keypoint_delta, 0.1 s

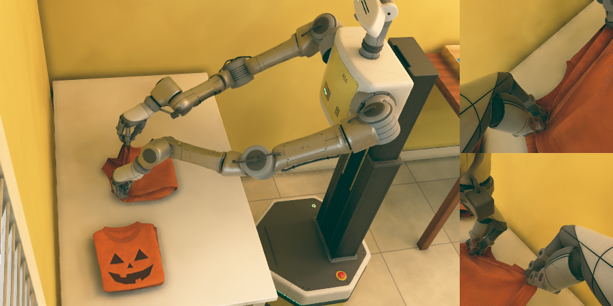R -189 1464 1398, -25 95 -18, -79 -31 -54, 0, tips 18 46 135, 26 52 135, 5 54 137, -11 52 131. L -180 1562 1252, 5 100 1, 99 -5 14, 0, tips 18 -48 135, 27 -55 136, 8 -49 134, -11 -51 132. Base. Camera 2365, 9 72 68, 99 -12 0

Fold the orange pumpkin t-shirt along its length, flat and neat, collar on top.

R500500500t505538479i493480489m500486492r500500500 L503496501496500499496499499t506461479i492524488m498507496r500500500 B500500500
